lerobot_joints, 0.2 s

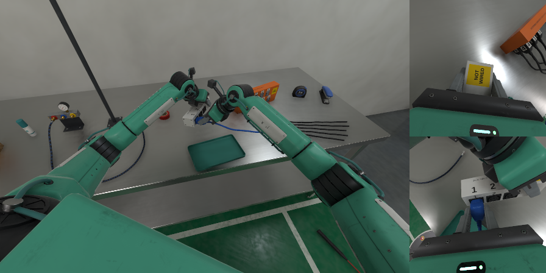R joints 65 -4 -64 67 -106 66 -28, 637 243 134, 3 66 -75, 100 -5 0, 29. L joints 47 37 -35 89 -135 73 29, 767 294 117, 60 -17 -78, -4 -98 17, 50. Torso joints 617. Camera 132 33 608, 64 26 -73, 37 -93 0
{"right_j1.pos": 65.4, "right_j2.pos": -3.6, "right_j3.pos": -64.0, "right_j4.pos": 67.4, "right_j5.pos": -105.5, "right_j6.pos": 65.9, "right_j7.pos": -28.0, "right_grip.pos": 26, "left_j1.pos": 46.8, "left_j2.pos": 36.5, "left_j3.pos": -34.8, "left_j4.pos": 88.8, "left_j5.pos": -135.4, "left_j6.pos": 72.7, "left_j7.pos": 28.9, "left_grip.pos": 45, "t1.pos": 617.2}

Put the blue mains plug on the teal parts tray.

{"right_j1.pos": 66.2, "right_j2.pos": -4.3, "right_j3.pos": -63.1, "right_j4.pos": 64.0, "right_j5.pos": -101.6, "right_j6.pos": 68.4, "right_j7.pos": -34.2, "right_grip.pos": 18, "left_j1.pos": 46.8, "left_j2.pos": 37.0, "left_j3.pos": -34.7, "left_j4.pos": 88.4, "left_j5.pos": -133.9, "left_j6.pos": 72.1, "left_j7.pos": 26.3, "left_grip.pos": 36, "t1.pos": 617.4}
